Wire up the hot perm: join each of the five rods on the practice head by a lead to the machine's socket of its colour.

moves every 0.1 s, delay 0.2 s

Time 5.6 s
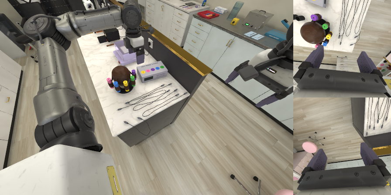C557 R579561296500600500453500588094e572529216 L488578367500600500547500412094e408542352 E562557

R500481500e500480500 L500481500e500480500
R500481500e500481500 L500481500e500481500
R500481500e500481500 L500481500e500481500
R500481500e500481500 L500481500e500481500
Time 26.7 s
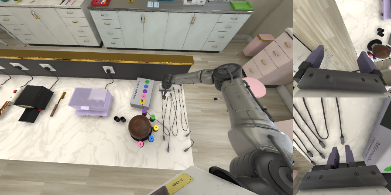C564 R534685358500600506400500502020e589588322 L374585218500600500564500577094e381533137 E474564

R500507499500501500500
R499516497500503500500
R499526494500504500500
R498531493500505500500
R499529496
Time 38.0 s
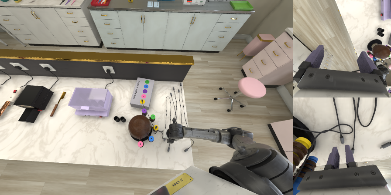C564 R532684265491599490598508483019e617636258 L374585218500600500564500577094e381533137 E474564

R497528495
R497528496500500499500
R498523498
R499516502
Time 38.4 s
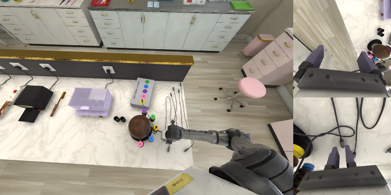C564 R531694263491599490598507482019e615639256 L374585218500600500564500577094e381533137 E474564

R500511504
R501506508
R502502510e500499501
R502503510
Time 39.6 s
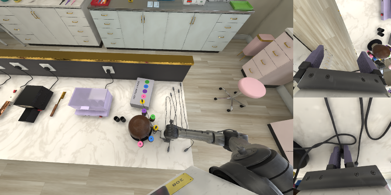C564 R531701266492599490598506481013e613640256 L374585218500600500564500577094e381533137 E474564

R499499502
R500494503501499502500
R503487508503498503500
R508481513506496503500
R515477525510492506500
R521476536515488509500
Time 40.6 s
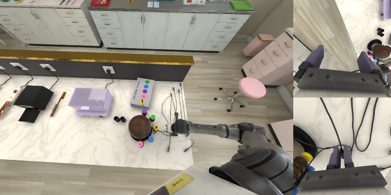C564 R541687284476596512597524506013e632617266 L374585218500600500564500577094e381533137 E474564

R505476554523482515500
R492476552523482515500
R478477550523482515500
R467479547524481515500
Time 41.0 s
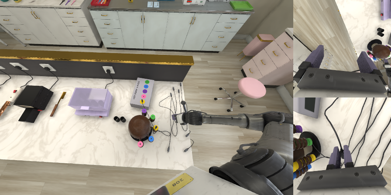C564 R547677306451581532584535541013e639601272 L374585218500600500564500577094e381533137 E474564

R456482542524481516500
R448484538523482516500
R444485535523482515500
R442486532523482515500
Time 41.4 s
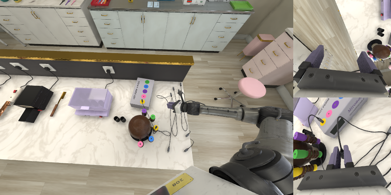C564 R533669325425554539561531573013e632608279 L374585218500600500564500577094e381533137 E474564

R443489529522482514500
R444492525520484513500e453524526
R450496520517487511500e454521522
R457501515512490508500
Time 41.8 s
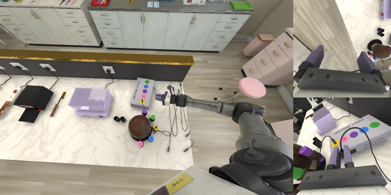C564 R506664340407522528531510595013e614619290 L374585218500600500564500577094e381533137 E474564

R468507510507494504500
R478511506503498502500
R489513503
R495512501
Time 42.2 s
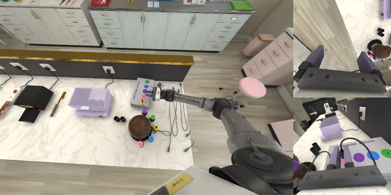C564 R492665345403512521521501598013e599625296 L374585218500600500564500577094e381533137 E474564

R499508501
R500505500
hold
hold
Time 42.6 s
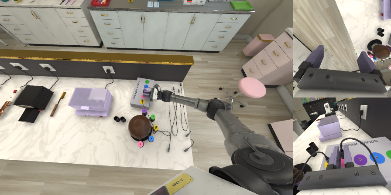C564 R490669346403511521521501598013e596627295 L374585218500600500564500577094e381533137 E474564

R500500500
hold
hold
R499505500
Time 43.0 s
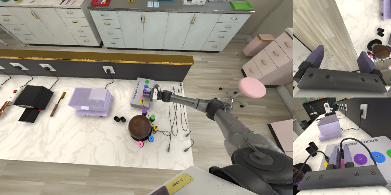C564 R490669346403512521521501598013e596628295 L374585218500600500564500577094e381533137 E474564

R499508500
R499509499
R501507500
R501506500
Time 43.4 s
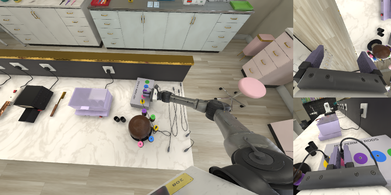C564 R490672345403511521521501598013e594629294 L374585218500600500564500577094e381533137 E474564

R502505499
R501505499
R501504499500500499500
hold
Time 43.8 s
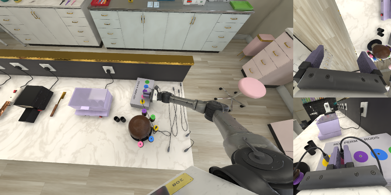C564 R490673345403511521521500598013e594630294 L374585218500600500564500577094e381533137 E474564

hold
R501506498
R501508498
R502510498
R502512498
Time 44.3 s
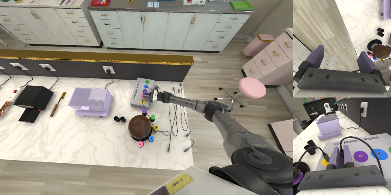C564 R490673345403510521521500598013e594630293 L374585218500600500564500577094e381533137 E474564

hold
hold
R501504499
R500501500499500498510
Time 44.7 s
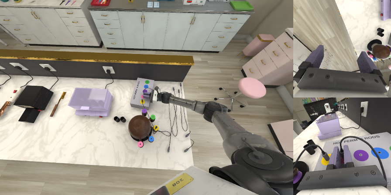C564 R490675345403510521521500598013e593631293 L374585218500600500564500577094e381533137 E474564

R499500500500500498507
hold
hold
hold
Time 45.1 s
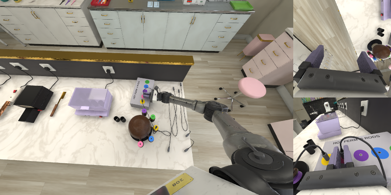C564 R490675345403512521521500598020e593630294 L374585218500600500564500577094e381533137 E474564

hold
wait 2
R504499500
R508499499
R516497497
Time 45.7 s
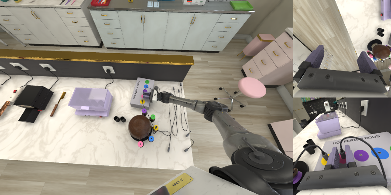C564 R490674345403512521521500598020e594630294 L374585218500600500564500577094e381533137 E474564

R523494497501498499500
R530493499504495495500
R532493502508491491500
R531497506512486487500
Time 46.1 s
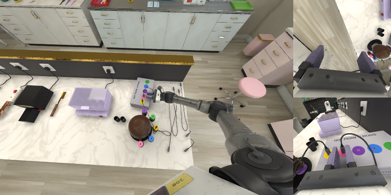C564 R499672344403514518518497598020e601625294 L374585218500600500564500577094e381533137 E474564

R531502510515482484500e508462526
R530505513516480482500
R531506515517479481500
R530508514517478480500
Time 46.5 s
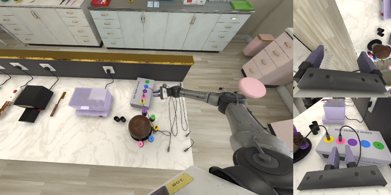C564 R512672348406534500492476597020e606611303 L374585218500600500564500577094e381532137 E474564

R530508515518478480500
R530507515518479480500
R531507515517479480500
R531507516517479480500
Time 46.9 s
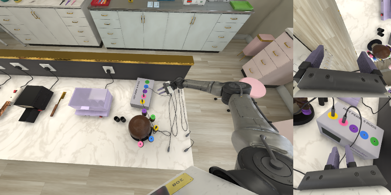C564 R527676355425564484450460577020e605601310 L374585218500600500564500577094e381533137 E474564

R531506517517479480500
R531506517518478481500
R532506517518478481500e495482509
R532506517518479480500
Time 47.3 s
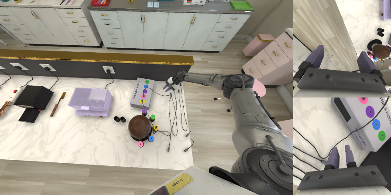C564 R541679362452586484419463546020e603593314 L374585218500600500564500577094e381533137 E474564

R531505518518479480500
R531505518517479480500
R530505518516480481500
R526505517515483484500
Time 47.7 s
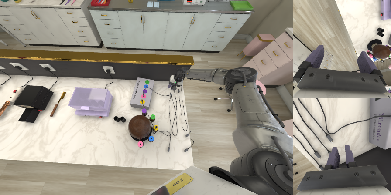C564 R554681369482598497402482511020e601587317 L374585218500600500564500577094e381533137 E474564

R521506514512486487500
R514507508508491491500
R508506505505495495500
R504505502502498498500
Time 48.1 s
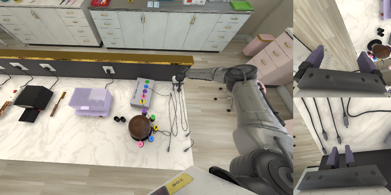C564 R561683374497599510400498492020e600585318 L374585218500600500564500577094e381533137 E474564

R501504500
hold
R500501500500500500500
hold
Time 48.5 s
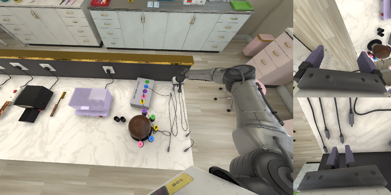C564 R562684374499599511400500490020e599586318 L374585218500600500564500577094e381533137 E474564

R500500500
R499501499
R500508498500501500500
R501517496
R500526494500502500500
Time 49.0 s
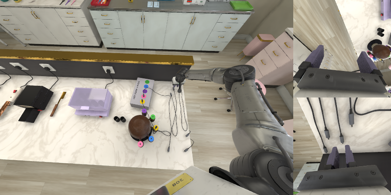C564 R562685374499599512400500491020e599587318 L374585218500600500564500577094e381533137 E474564

R500530494500503500500
R500528496
R500523498
R500514500
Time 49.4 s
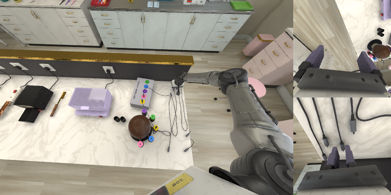C564 R562696372499599511400500494020e595594317 L374585218500600500564500577094e381533137 E474564

R500508500
hold
hold
hold
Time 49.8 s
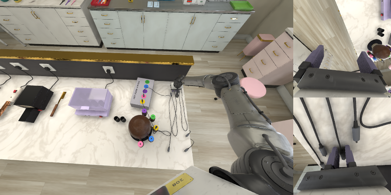C564 R562701372499599511400500494020e593597317 L374585218500600500564500577094e381533137 E474564

R500500500500500500480
hold
hold
hold
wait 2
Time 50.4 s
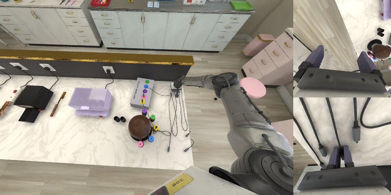C564 R562701372499599511400500494013e593597317 L374585218500600500564500577094e381533137 E474564

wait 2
R500496500
R499492499
R497486499498502502500
R493482498495505505500
R486480495492509509500e507490501
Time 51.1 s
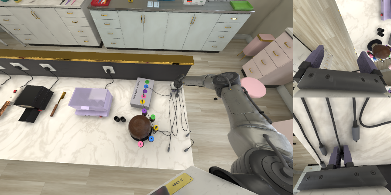C564 R562699371499599511400500494013e594595317 L374585218500600500564500577094e381533137 E474564

R479480493489513512500e504492501
R473482491486517516500
R469484489484519518500
R467485489483520519500
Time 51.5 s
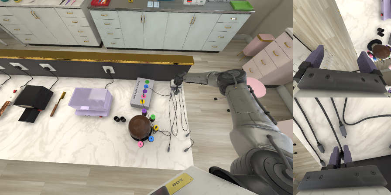C564 R555691369486599500402486510013e597592317 L374585218500600500564500577094e381532137 E474564

R466484490483521520500
R466484490483521520500
R467484490483520520500
R467483491483520520500
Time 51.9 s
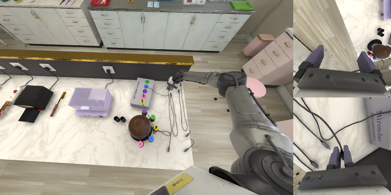C564 R540683365453587484420465548013e598596316 L374585218500600500564500577094e381533137 E474564

R467483492483521520500
R468483492483521519500
R468482492483520520500
R468482493484520520500
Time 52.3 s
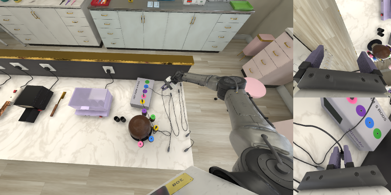C564 R526676361426565484450462578013e599601312 L374585218500600500564500577094e381533137 E474564

R469482493484520520500
R469482494483521519500e504516489
R469483494483521519500e502518488
R469484495484520519500
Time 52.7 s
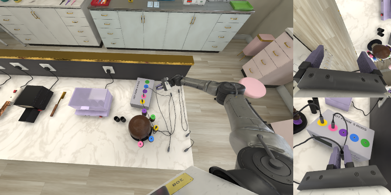C564 R514669359409542494481471594013e601608308 L374585218500600500564500577094e381533137 E474564

R471487495485518518500
R472492498488514514500
R473498500492511510500
R477505502496506506500
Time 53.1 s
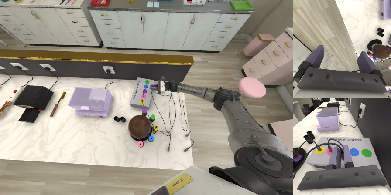C564 R500663357402516515515495599013e599618302 L374585218500600500564500577094e381533137 E474564

R483511502498503503500
R490512502
R495510501
R498508500
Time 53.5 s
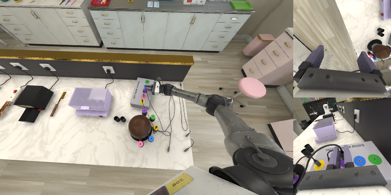C564 R493666358403511521521500598013e592625300 L374585218500600500564500577094e381533137 E474564

R500505501
hold
R500501500
hold
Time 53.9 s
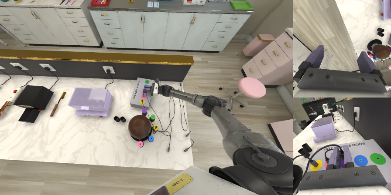C564 R492669358403511521521500598013e591626300 L374585218500600500564500577094e381533137 E474564

hold
hold
hold
hold
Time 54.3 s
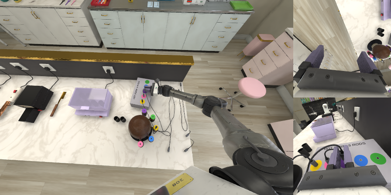C564 R492669358403511521521500598013e590626300 L374585218500600500564500577094e381533137 E474564

R500504500
R500508501
R500509500
R500507500
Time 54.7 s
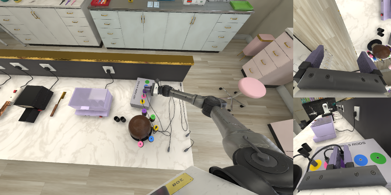C564 R492671358403511521521500598013e589627299 L374585218500600500564500577094e381533137 E474564

R501506499
R501506498
hold
R501504499
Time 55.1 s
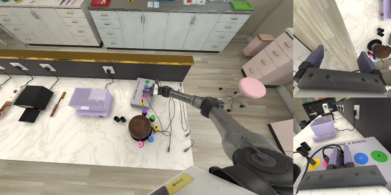C564 R492673358403510521521500598013e588628299 L374585218500600500564500577094e381533137 E474564

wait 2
R501506499
R501509499
R502511498
R502512498
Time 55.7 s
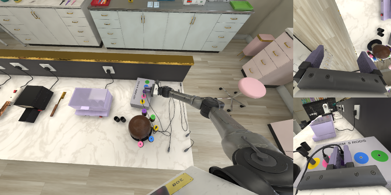C564 R492673358403510521521500598013e588628298 L374585218500600500564500577094e381533137 E474564

hold
hold
R502510498
hold
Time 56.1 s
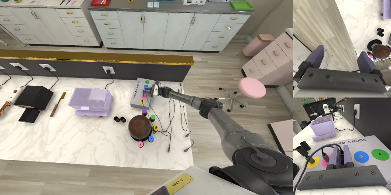C564 R492674358403509520520500598013e587629298 L374585218500600500564500577094e381533137 E474564

R502511497
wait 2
R501505499
R499500500499500497510
R499499501499500498507
hold
